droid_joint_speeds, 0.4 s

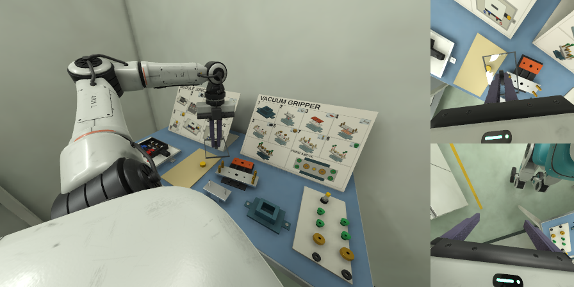R joints -1 130 27 114 -43 93 -144, 321 -310 257, 0 0 -100, 0 100 0, 128. L joints 21 111 -18 105 -70 89 77, 334 511 126, 1 -1 -100, 93 -36 1, 11. Torso joints 334. Base. Head 63 33. Camera 111 79 443, 38 75 -55, 89 -46 0

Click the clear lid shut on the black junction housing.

[0.00, 0.00, 0.00, 0.00, 0.00, 0.00, 0.00, 0.00, 0.61, 0.48, -1.05, -0.21, 0.22, -0.22, -0.18, 1.00, 0.000, 0.000, 0.000, 0.000, 0.00, 0.00]
